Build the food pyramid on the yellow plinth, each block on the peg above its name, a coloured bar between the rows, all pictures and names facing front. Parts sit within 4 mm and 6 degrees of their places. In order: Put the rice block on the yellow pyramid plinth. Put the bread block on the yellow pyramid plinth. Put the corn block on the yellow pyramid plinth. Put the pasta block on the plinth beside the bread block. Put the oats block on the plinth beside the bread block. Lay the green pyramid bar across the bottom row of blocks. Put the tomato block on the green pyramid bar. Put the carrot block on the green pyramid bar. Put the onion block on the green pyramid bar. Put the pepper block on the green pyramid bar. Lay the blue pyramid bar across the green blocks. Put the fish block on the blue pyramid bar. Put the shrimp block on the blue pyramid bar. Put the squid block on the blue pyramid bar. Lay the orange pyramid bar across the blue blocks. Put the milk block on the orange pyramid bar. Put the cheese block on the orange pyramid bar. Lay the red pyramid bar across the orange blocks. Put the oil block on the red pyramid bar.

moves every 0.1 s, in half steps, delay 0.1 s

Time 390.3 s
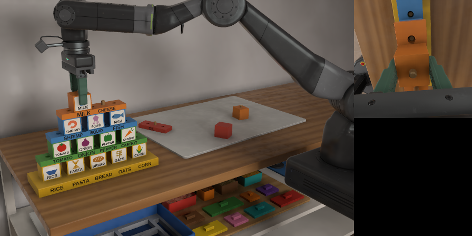C519 R435580510500600499445501583046e527515499

hold
R503496501
R503490501
R506466501
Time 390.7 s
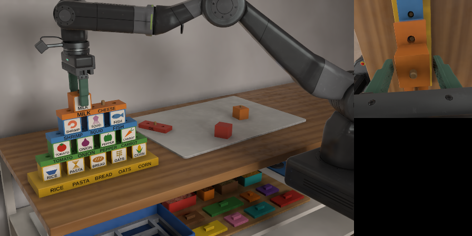C519 R435580510500600499445501583060e527515499

R512438507501502502500
R534426530500510500500
R563434557500516500500
R584464577500522500500
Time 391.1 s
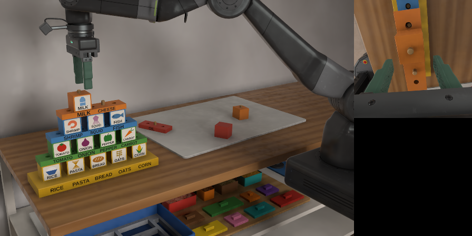C519 R439568515500600499449501586060e530510501

R593496585500528500500
R593520587500532500500
R592530586500532500500
R591534584500532500500
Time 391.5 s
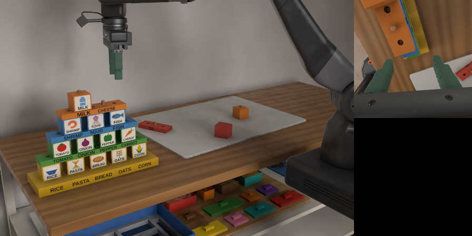C519 R459568533499600499469501595060e546493509

R591536584500534500500
R591536584502536499500
R591536584502538499500
R591536584500538500500
